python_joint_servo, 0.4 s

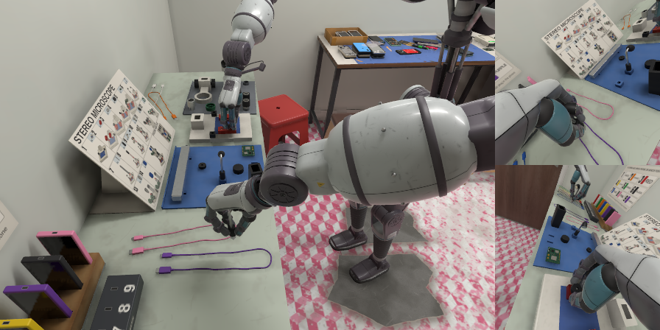R joints 89 60 -108 103 80 -27 -5, 628 -240 861, 0 0 -100, 64 77 0, 16, tips 21 38 153, 34 74 155, 10 75 154. L joints 101 49 -117 84 99 -25 -9, 778 271 913, 0 0 -100, -78 63 0, 5, tips 21 -44 152, 34 -67 154, 9 -71 154. Torso joints 547. Base. Camera 881 694 1478, -24 -72 -65, -95 32 -1
right.servo_j([1.551, 1.043, -1.886, 1.798, 1.391, -0.465, -0.095])
right.gripper.move(0.016)
right.move_thumb(0.021, 0.038, 0.153)
right.move_index(0.034, 0.074, 0.155)
right.move_middle(0.010, 0.075, 0.154)
left.servo_j([1.764, 0.859, -2.049, 1.472, 1.720, -0.440, -0.154])
left.gripper.move(0.005)
left.move_thumb(0.021, -0.044, 0.152)
left.move_index(0.034, -0.067, 0.154)
left.move_middle(0.009, -0.071, 0.154)
torso.move(0.547)
base.move(0.000, 0.000, 0.000)

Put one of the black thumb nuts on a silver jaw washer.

right.servo_j([1.444, 1.065, -1.769, 1.898, 0.818, -0.608, 0.670])
right.gripper.move(0.001)
right.move_thumb(0.024, 0.053, 0.150)
right.move_index(0.032, 0.064, 0.152)
right.move_middle(0.009, 0.071, 0.152)
left.servo_j([1.768, 0.860, -2.049, 1.474, 1.718, -0.441, -0.152])
left.gripper.move(0.000)
left.move_thumb(0.026, -0.067, 0.144)
left.move_index(0.030, -0.053, 0.148)
left.move_middle(0.008, -0.059, 0.148)
